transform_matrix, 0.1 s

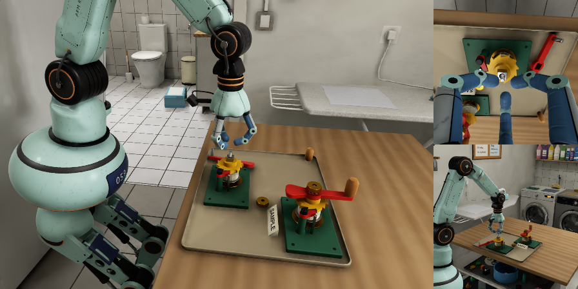R 390 -80 122, 1 1 -100, 46 89 1, 22, tips 0 -20 134, 14 9 133, -17 10 133. Base. Camera 437 -734 479, -10 87 -48, 99 13 2
matrix: -0.890 0.456 0.014 0.390 0.456 0.890 0.006 -0.080 -0.010 0.012 -1.000 0.122; gripper: 0.022; thumb: 0.000 -0.020 0.134; index: 0.014 0.009 0.133; middle: -0.017 0.010 0.133
base: 0.000 0.000 0.000

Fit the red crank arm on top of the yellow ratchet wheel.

matrix: -0.770 0.638 0.007 0.392 0.637 0.770 -0.032 -0.066 -0.026 -0.020 -0.999 0.129; gripper: 0.050; thumb: 0.000 -0.033 0.133; index: 0.028 0.017 0.133; middle: -0.029 0.016 0.134
